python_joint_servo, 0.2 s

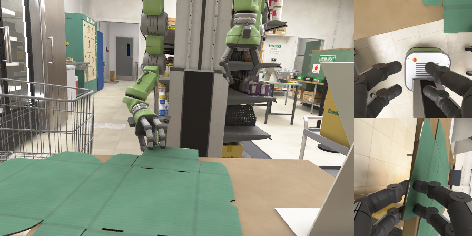R joints -1 -27 7 95 75 -38 -68, 446 -68 6, 74 50 -45, 37 25 89, 0, tips 18 -8 144, 18 7 144, -18 6 144, -18 -8 145. L joints -9 -54 96 75 109 160 -151, 368 151 210, 0 0 -100, 0 -100 0, 30, tips 18 23 146, 18 -23 146, -18 -23 146, -18 23 146. Torso joints 750. Base. Camera 1141 98 253, -97 -15 -21, -17 98 5
right.servo_j([-0.017, -0.477, 0.115, 1.656, 1.312, -0.661, -1.188])
right.gripper.move(0.000)
right.move_thumb(0.018, -0.008, 0.144)
right.move_index(0.018, 0.007, 0.144)
right.move_middle(-0.018, 0.006, 0.144)
right.move_ring(-0.018, -0.008, 0.145)
left.servo_j([-0.161, -0.935, 1.668, 1.311, 1.909, 2.794, -2.643])
left.gripper.move(0.030)
left.move_thumb(0.018, 0.023, 0.146)
left.move_index(0.018, -0.023, 0.146)
left.move_middle(-0.018, -0.023, 0.146)
left.move_ring(-0.018, 0.023, 0.146)
torso.move(0.750)
base.move(0.000, 0.000, 0.000)

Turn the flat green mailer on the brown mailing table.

right.servo_j([-0.017, -0.477, 0.120, 1.654, 1.292, -0.667, -1.171])
right.move_thumb(0.018, 0.007, 0.136)
right.move_index(0.018, -0.019, 0.129)
right.move_middle(-0.018, -0.018, 0.129)
right.move_ring(-0.018, 0.019, 0.128)
left.servo_j([-0.161, -0.931, 1.668, 1.305, 1.909, 2.794, -2.643])
base.move(-0.006, -0.054, 0.079)
